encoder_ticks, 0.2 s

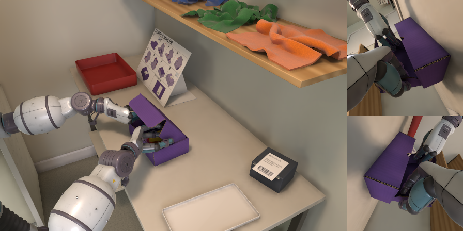R joints 10 18 -35 112 -4 -16 -63, 603 39 108, 98 -5 -18, 6 100 7, 23, tips 22 31 153, 30 69 154, 6 79 153. L joints -5 21 -2 117 69 -22 -133, 594 228 116, 97 15 -16, -16 99 -2, 0, tips 22 -38 152, 29 -55 152, 6 -55 152. Torso joints 548. Base. Camera 264 -706 779, 36 73 -58, 89 -45 -1
2157,2251,1650,3327,2004,1861,1326,23,22,31,153,30,69,154,6,79,153,1990,2289,2026,3380,2838,1793,537,0,22,-38,152,29,-55,152,6,-55,152,548,0,0,2048

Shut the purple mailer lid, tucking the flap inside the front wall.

2158,2251,1650,3327,2005,1861,1326,48,21,21,153,30,90,155,6,93,154,1990,2288,2026,3380,2835,1789,541,0,26,-63,144,28,-40,144,7,-51,149,548,0,0,2048
